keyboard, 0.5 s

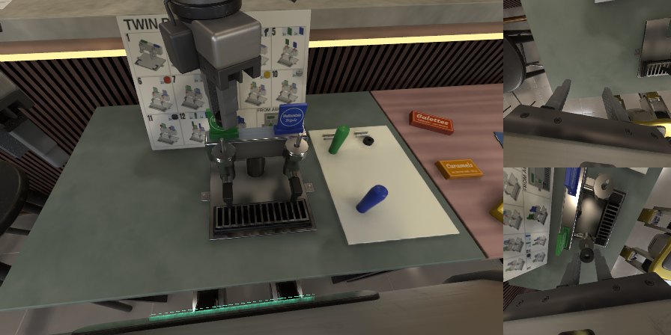R -40 188 226, 1 100 0, 56 0 -83, 25. L -301 218 179, 0 100 0, 97 0 -24, 59. Base. Head -6 55. Camera 428, 0 82 57, 100 0 0

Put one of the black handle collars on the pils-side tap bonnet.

R> a7 f22 s2 q1 x2
